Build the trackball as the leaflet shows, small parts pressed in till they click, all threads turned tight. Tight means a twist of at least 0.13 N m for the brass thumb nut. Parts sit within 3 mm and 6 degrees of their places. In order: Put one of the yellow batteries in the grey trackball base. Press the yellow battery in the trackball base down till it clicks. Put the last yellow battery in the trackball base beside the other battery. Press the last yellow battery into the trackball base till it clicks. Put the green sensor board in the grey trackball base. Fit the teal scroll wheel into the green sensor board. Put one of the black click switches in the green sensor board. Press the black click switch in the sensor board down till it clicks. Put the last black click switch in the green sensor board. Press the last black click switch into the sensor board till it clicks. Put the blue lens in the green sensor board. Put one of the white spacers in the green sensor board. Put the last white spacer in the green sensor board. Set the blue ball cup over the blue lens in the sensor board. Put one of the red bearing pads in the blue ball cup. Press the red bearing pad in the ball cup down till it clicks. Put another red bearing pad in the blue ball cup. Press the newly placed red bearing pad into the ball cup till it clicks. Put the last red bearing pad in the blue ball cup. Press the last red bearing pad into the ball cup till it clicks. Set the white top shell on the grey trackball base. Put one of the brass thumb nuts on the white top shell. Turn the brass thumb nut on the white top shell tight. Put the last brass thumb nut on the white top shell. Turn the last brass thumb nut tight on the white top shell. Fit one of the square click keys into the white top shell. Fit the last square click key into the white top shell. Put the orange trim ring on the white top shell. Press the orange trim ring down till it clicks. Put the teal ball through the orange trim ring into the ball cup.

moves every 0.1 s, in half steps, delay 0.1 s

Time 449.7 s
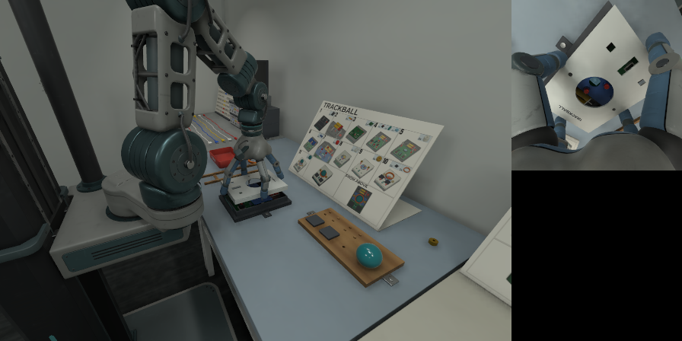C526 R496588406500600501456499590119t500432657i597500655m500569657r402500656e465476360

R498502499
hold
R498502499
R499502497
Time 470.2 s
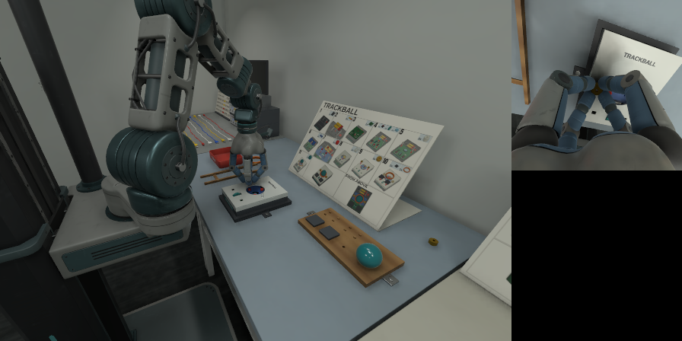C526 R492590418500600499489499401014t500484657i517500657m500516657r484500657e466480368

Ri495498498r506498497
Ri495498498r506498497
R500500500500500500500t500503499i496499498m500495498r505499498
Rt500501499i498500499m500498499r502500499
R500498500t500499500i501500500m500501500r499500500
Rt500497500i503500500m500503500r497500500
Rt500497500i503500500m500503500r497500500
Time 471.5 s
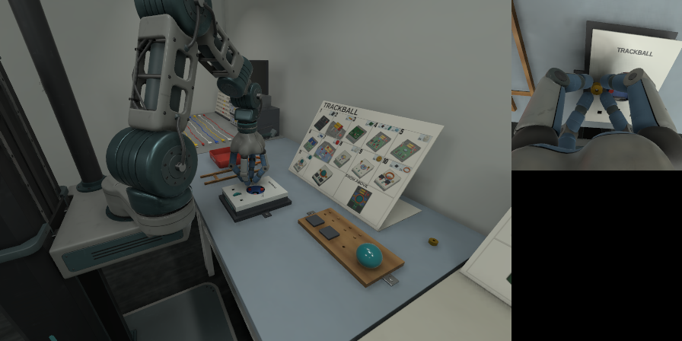C526 R492590418500600500480500402023t500479657i521500657m500521657r479500657e466480368

R500500500500394500500
R500500500500390500500
R500500500500388500500
R499500502500388500500e498502499
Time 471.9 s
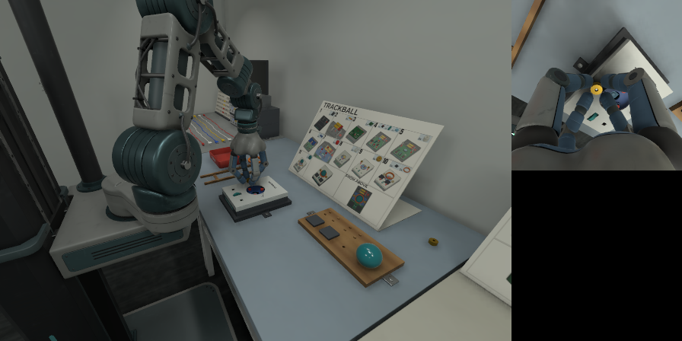C526 R492590418500600499550500413024t500479657i521500657m500521657r479500657e467479368

R500500500500390500500
R498500499499390502500
R500500500499388502500
R500500500500388500500
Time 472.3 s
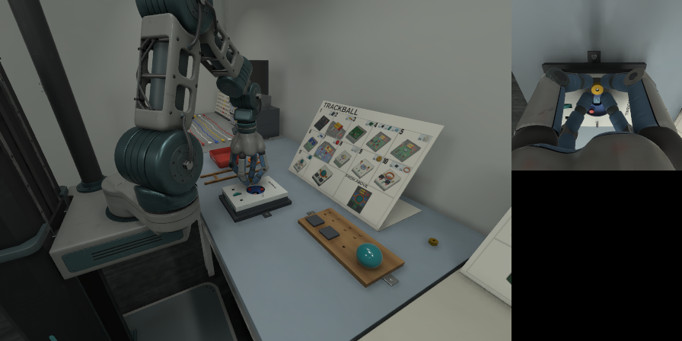C526 R492589418500600499597500478024t500479657i521500657m500522657r479500657e467479368

R500500500502388501500
R502500501500390500500
R500500500500390500500
R500500500500388500500
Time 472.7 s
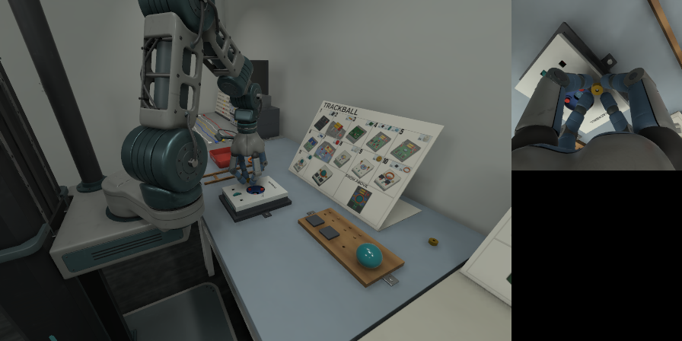C526 R492590418500600500582500557024t500479657i521500657m500522657r479500657e467478368

R500500500500388500500
R500500500500390500500
R500500500500390500500
R500500500498388499500
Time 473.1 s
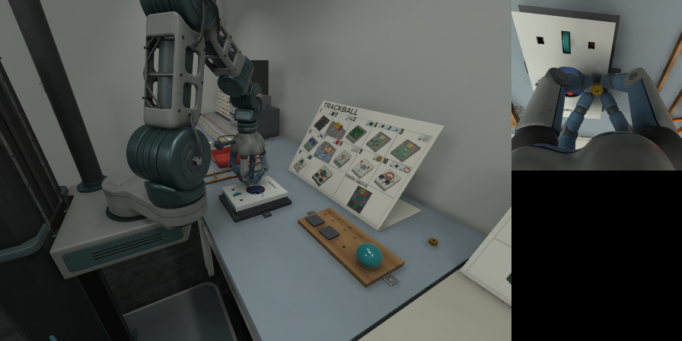C526 R492590418500600500514500599024t500479657i521500657m500522657r479500657e468477369

R500500500498388499500
R500500500500388500500e496504498
R500500500500390500500
R498500499500390500500
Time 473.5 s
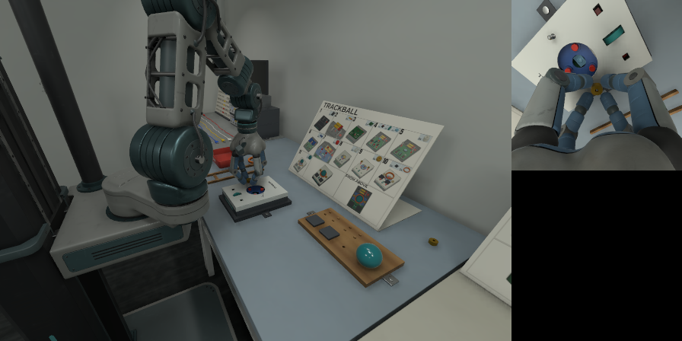C526 R492590418500600500436500577024t500479657i521500657m500522657r479500657e468477369

R499500502500388500500
R500500500500388500500
R501498498500390500500
R500500500500390500500
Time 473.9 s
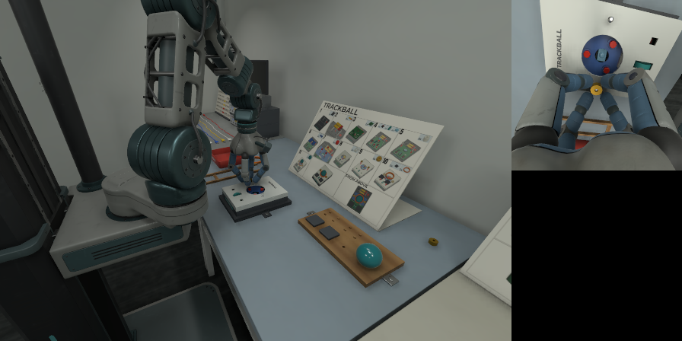C526 R492590418500600500400500505024t500479657i521500657m500522657r479500657e468477369

R500500500500388500500
R500500500500396500500
R500500500500434500500
hold
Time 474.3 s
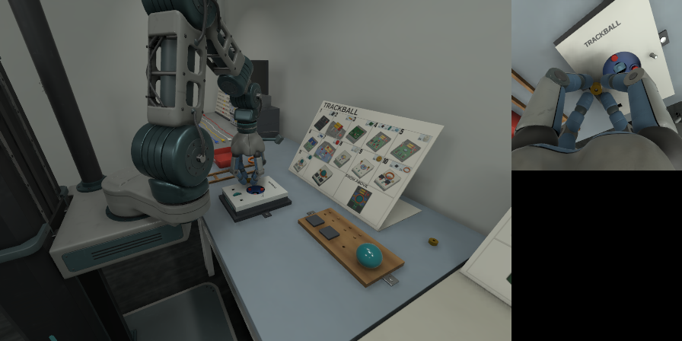C526 R492590418500600499428500431024t500479657i521500657m500522657r479500657e468477369

hold
hold
Rt500504500i496500500m500495500r504500500
hold
Rt500504500i496500500m500495500r504500500
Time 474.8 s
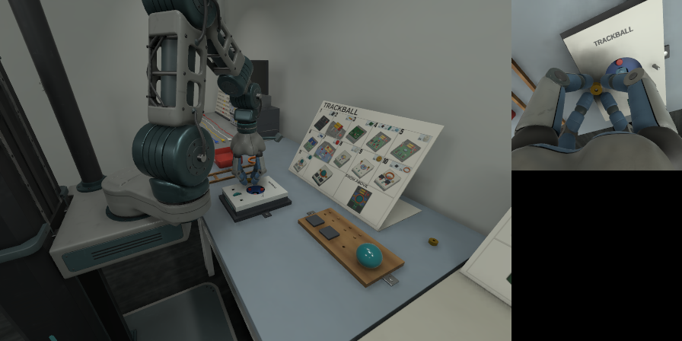C526 R492590418500600499435500424022t500480657i521500657m500521657r479500657e468477369

Rt500499500i496500500m500495500r504500500
Ri498500500m500499500r499500500
Rt500503499i496500498m500496498r504500498
Rt500506498i493500496m500492496r508500496
Rt500504499i496500498m500495497r505500498
Ri496500498
R500502500
R500502500500524500500r505500498
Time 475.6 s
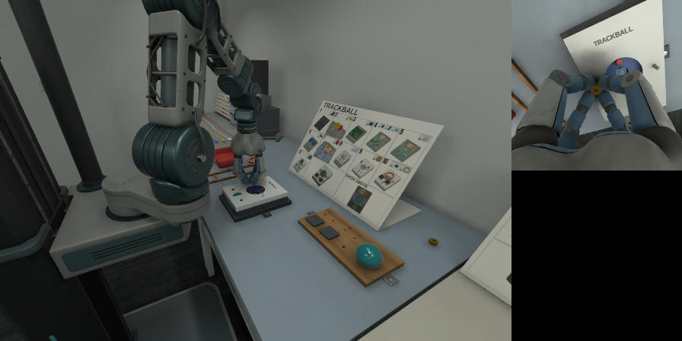C526 R492590418500600499435500424016t500482657i517500657m500516657r483500657e468477369

R500502500500568500500m500495498
R500502500500600500500t500504498i495500497m500494497r506500497e498506499
R500502500500610500500i494500497m500493497
R500500500500612500500t500505498r507500497
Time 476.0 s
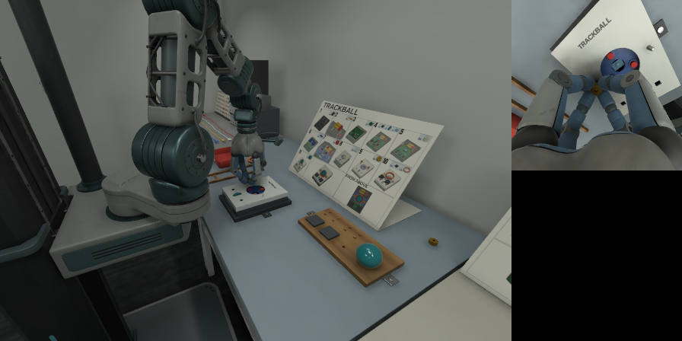C526 R492590418500600499409500458015t500482657i517500657m500516657r483500657e468477369

R502500501500612500500
R500500500500612500500
R500500500500612500500
R500502500498612499500
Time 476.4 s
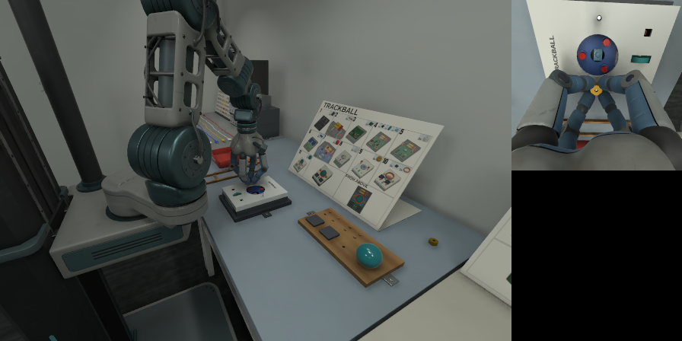C526 R492590418500600500408500539015t500483657i517500657m500516657r483500657e468477369

R501502498498612499500
R501500498500610500500e497506496
R501500498500610500500
R501500498500612500500
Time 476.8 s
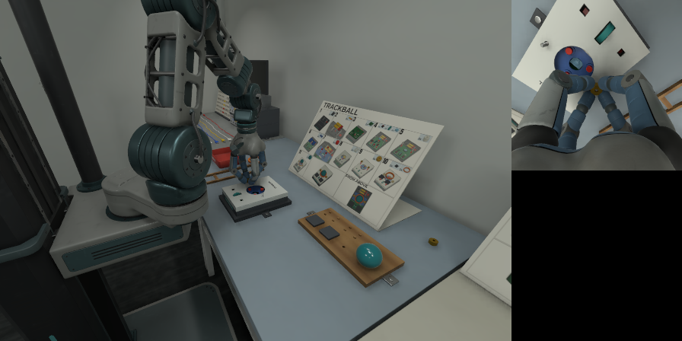C526 R492590418500600499466501594015t500483657i517500657m500516657r483500657e468477369

R500502500500612500500
R501500498500612500500
R501500498500612500500
R500500500500612500500i494501498r507501497e495506497
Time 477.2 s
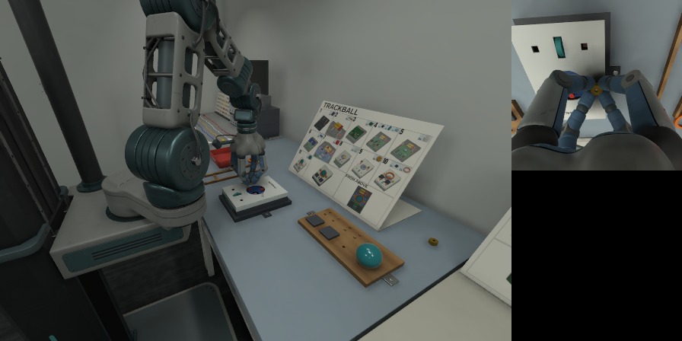C526 R492590418500600499547500588015t500483657i517500657m500517657r483500657e468478369

R498500499500610500500i494501498r507501497
R498500499500610500500i494501498r507501497
R500502500500612500500i494502497r506502497
R500500500501612498500i494502497r507502497
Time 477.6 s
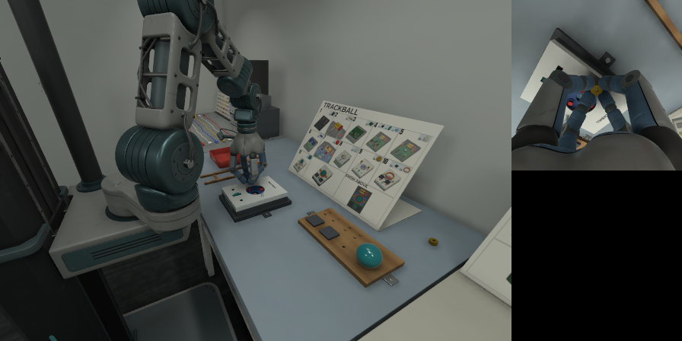C526 R492590418500600499597500526015t500483657i517500657m500516657r483500657e467479369

R500500500501610498500i494502497r507502497
R500500500500610500500i494502497m501492496r507502497
R500500500500612500500i494502497r507502496
R500500500501612498500i494502497m501492496r507502496
